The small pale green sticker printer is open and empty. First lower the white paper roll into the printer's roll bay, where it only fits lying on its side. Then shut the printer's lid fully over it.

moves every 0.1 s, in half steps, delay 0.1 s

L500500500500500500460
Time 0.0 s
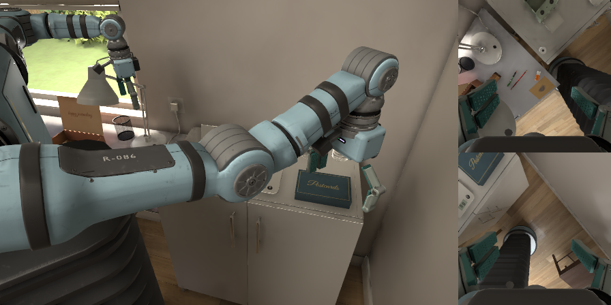C536 R548599353500600500548500412120e498561325 L414605468500600500548500412120e356541452

L510504498505496497460
L525510492512488491460e497530497
L535518490517482486460e499560496
L538524494521476485475
L536526496525472484500
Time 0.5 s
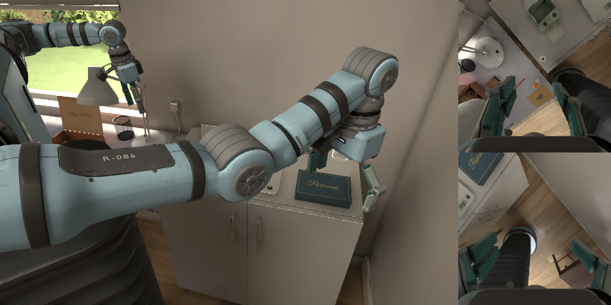C536 R548599353500600500548500412120e498560325 L419608467506599510557505418064e356548452

L532528497527470482500
L530526495525470482500
L523522495523470483500
L520520496523470483500
L515520495522470481500
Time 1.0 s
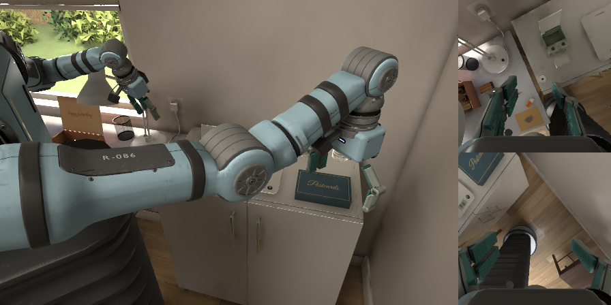C536 R548599353500600500548500412120e498560325 L427614466515592535578511439063e359572446

L511516493522472481500
L508514492520472481500
L507512492518474482500
L505512493515476484500
L503508495511480487500
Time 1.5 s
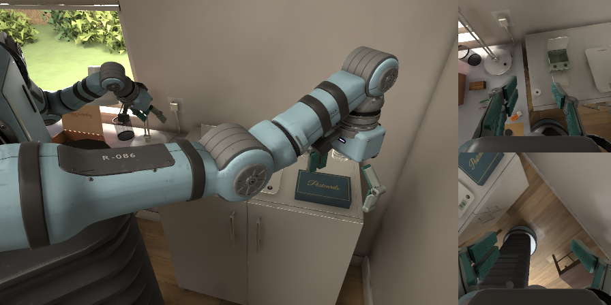C536 R548599353500600500548500412120e498560325 L430618464519581555592504462063e362592433

L501504496510484490500
L499504496507490494500
hold
hold
hold
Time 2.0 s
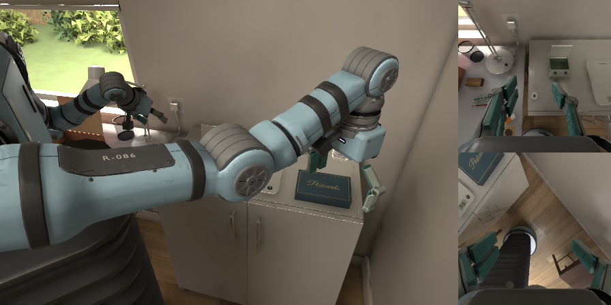C536 R548599353500600500548500412120e498560325 L430619464518577562596500472063e365600424

R500504500e500506500 L500504500e499504504
R500514498e500516500 L500512500e499514504
R500526498e500530500 L500526500e500528502
R500538500e500538500 L500538500e500538500
R500550500e500546500 L500550500e499546494
R500550500e500546500 L500550500e499546494
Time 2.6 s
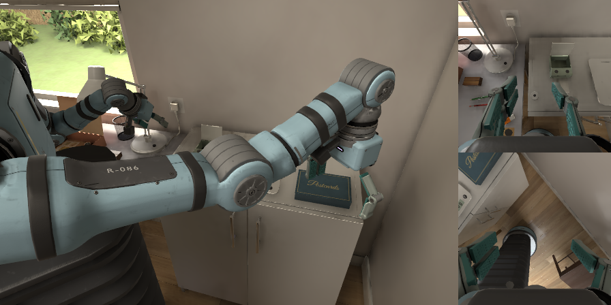C536 R548605352500600500548500412120e498566325 L430625464518577562596500472063e365605424

R500542500e500542500 L500542500e500542500
R500538500e500542500 L500538498e500540502
R500538500e500540500 L500538498e500540502
R500538500e500540500 L500538500e500540502
R500540500e500542500 L500540500e500540500
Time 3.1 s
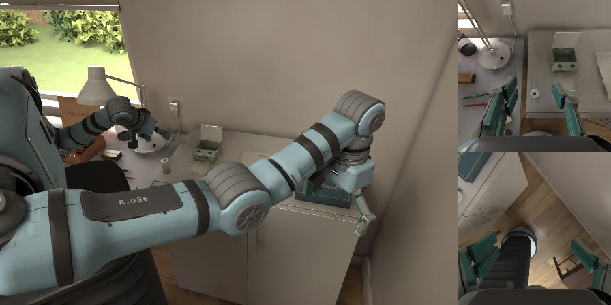C536 R548617353500600500548500412120e498578325 L430637464518577562596500472063e365617423

R500540500e500540500 L500540500e500540500
R500538500e500540500 L500538500e500538502
R500540500e500542500 L500540500e500542500
R500540500e500542500 L500540500e500542502
R500532500e502538500 L500532500e502538508
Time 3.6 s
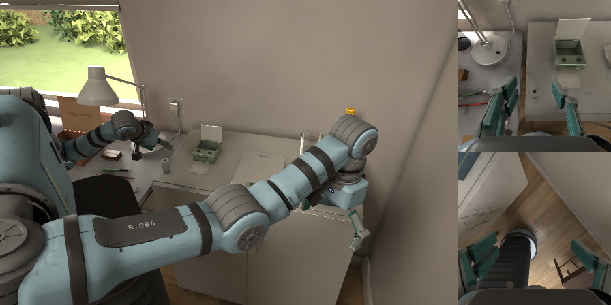C536 R548628353500600500548500412120e498589325 L430648464518577562596500472063e365628423

R500520498e502528500 L500520500e502528510
L500506500
R500500500
hold
hold
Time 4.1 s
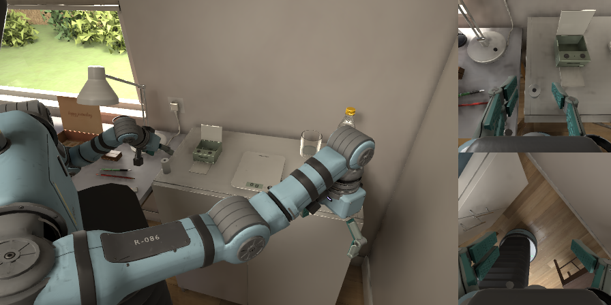C536 R548633353500600500548500412120e498594325 L430653464518577562596500472063e365634425

hold
L500520498
L498540498
L498550498
L497550497500500500490
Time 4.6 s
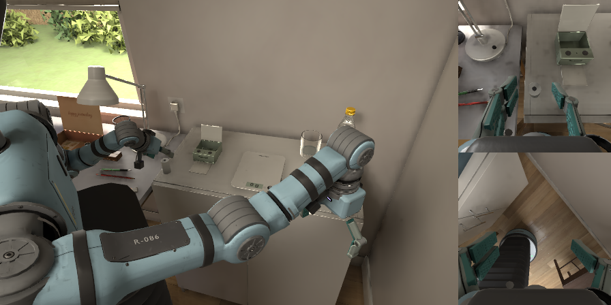C536 R548633353500600500548500412120e498594325 L430657464518577562596500472063e364636422

L499542496
L500532498
L500516498
hold
hold
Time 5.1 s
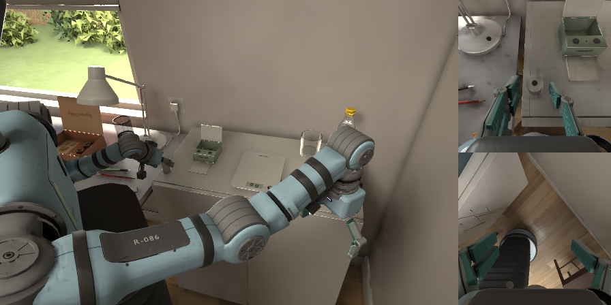C536 R548633353500600500548500412120e498594325 L430667463518577562596500472053e363639415

L500500500500500500473
hold
hold
hold
hold
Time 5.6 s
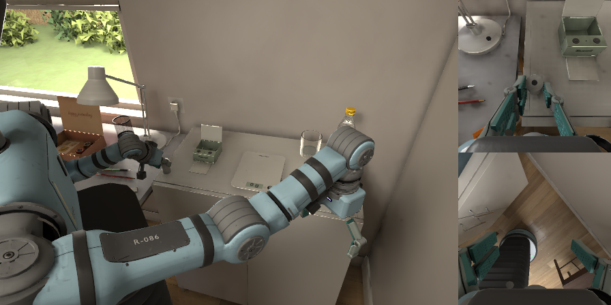C536 R548633353500600500548500412120e498594325 L430667463518577562596500472030e363639415

hold
L500502500500500500494
hold
hold
L500482502498498498500
L505464505497496495500
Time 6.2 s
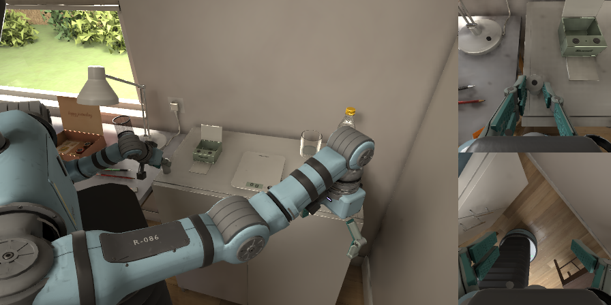C536 R548633352500600500548500412120e498594325 L430667463518577562596500472029e363639415

L515460513492490492500
L528468523485482487500
L539466528478474482500
L546462531475470479500
L549460534470468476500
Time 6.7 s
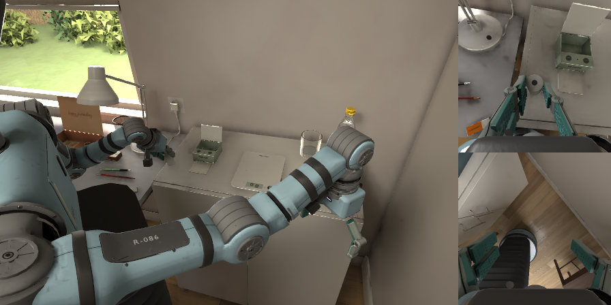C536 R548633352500600500548500412120e498594325 L435658468518582555598489486029e371635426

L547460535470466476500
L547462535470466476500
L547464535470466476500
L545466535470466476500
L543468536470466478500
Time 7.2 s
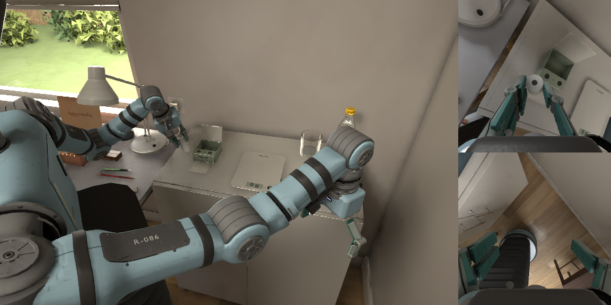C536 R548633353500600500548500412120e498595325 L448648477521591535592470524029e387626438

L542468534469464480500
L539468530469464482500
L535466529469464482500
L533464528467464483500
L528464526467466483500
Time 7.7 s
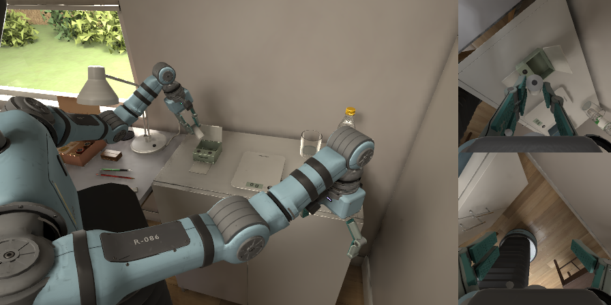C536 R548633353500600500548500412120e498595325 L459639486529595513572469562029e402614445

L524464525469466482500
L518462525469464482500
L514462526469466480500
L509466523471470482500
L505470521476472483500
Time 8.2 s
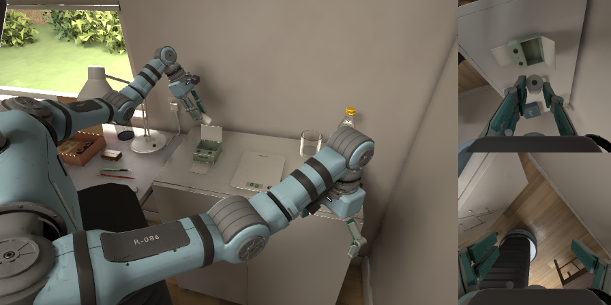C536 R548633353500600500548500412120e498594325 L465629492543590494545485588029e409599450

L502476518482478485500
L501482512485484489500
L499490506
hold
hold
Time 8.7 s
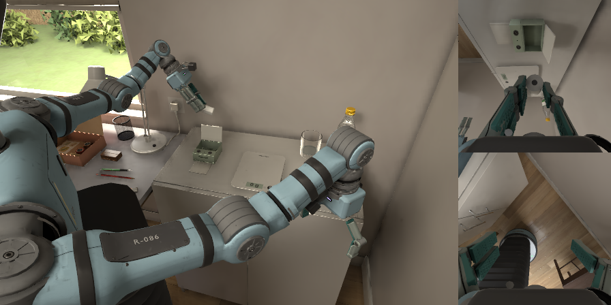C536 R548633353500600500548500412120e498594325 L466623496555583487527497596029e408592452

hold
R500506500e500508500 L500508500e498508500
R498520500e500522500 L500520500e498522500
R498534500e500536500 L500534500e498536500
R500544500e500544500 L500544500e498544500
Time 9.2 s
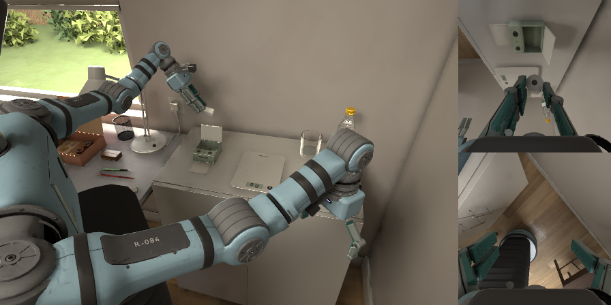C536 R548635353500600500548500412120e498597325 L466626496555583488527496596029e408595452

R502552500e500548498 L500552500e498550498
R500554498e500550498 L500552500e498550498
R500546498e500546500 L500546500e498546500
R500542500e500544500 L500542498e498544500
R500540500e500542500 L500540498e500542500
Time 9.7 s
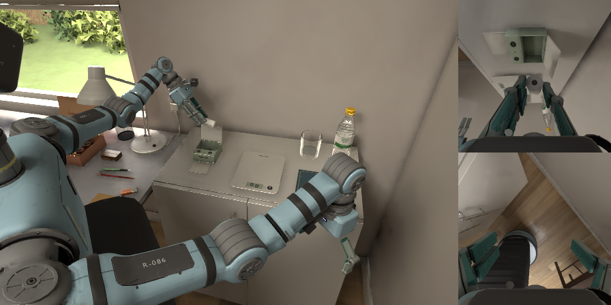C536 R548649353500600500548500412120e498609325 L466639496555583488527496596029e407607452

R500540500e500542500 L500540500e500540500
R500542500e500544500 L500542500e500542500
R500544498e500544500 L500542500e498544500
R500540498e500542500 L500538500e498542500
R500534500e500538500 L500534500e500540500
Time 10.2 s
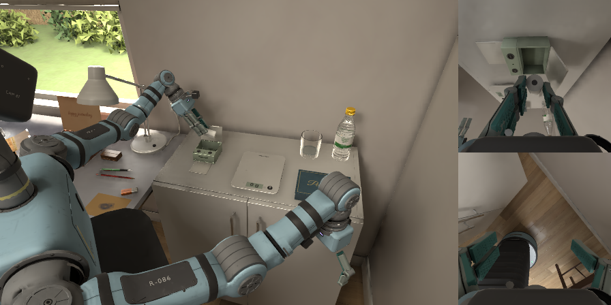C536 R548660353500600500548500412120e498621325 L466651496555583488527496596029e407619452

R500524500e502530502 L500524500e500532502
hold
hold
L500500498
hold
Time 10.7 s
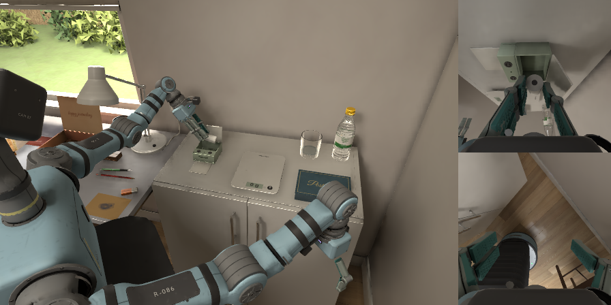C536 R548665353500600500548500412120e498627325 L466656497555583488527496596029e408625452

hold
R500502500 L502514498
L502526498
L502532500500502498500
L500532500
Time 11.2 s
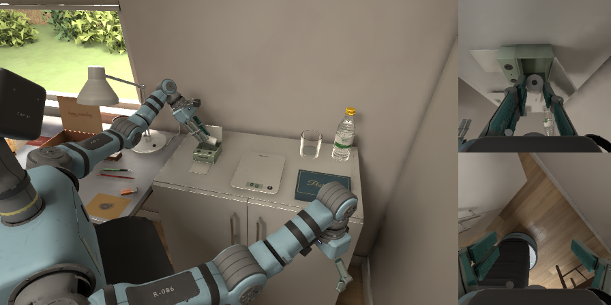C536 R548666352500600500548500412120e498627325 L466659496555583487527496596029e408627452

L500532500
L500532500
L500530500
L500524500
hold
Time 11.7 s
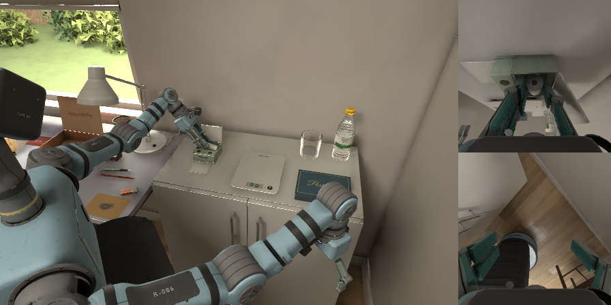C536 R548666353500600500548500412120e498627325 L466667496555582486528497596029e407630451

L498504498
hold
hold
L500500500500500502510
L500500500500500502503
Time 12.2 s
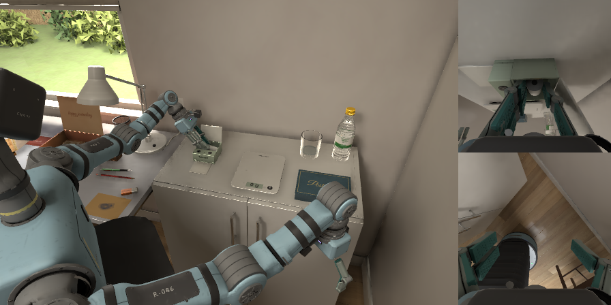C536 R548666352500600500548500412120e498627325 L466669496555582487528496596029e407631451

L500498500
L500490500
L500482500
L500470500
L502462500
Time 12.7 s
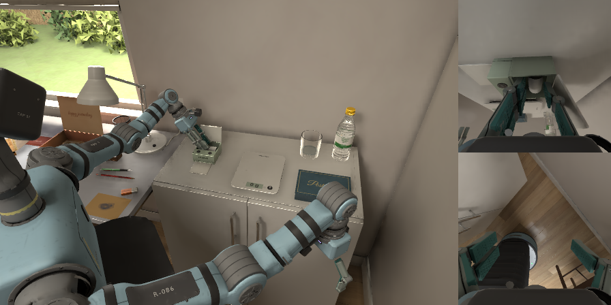C536 R548666353500600500548500412120e498627325 L466667496555583487528496596032e407630451

L502456500
L500456498
L500462498
L500472500
L500486500
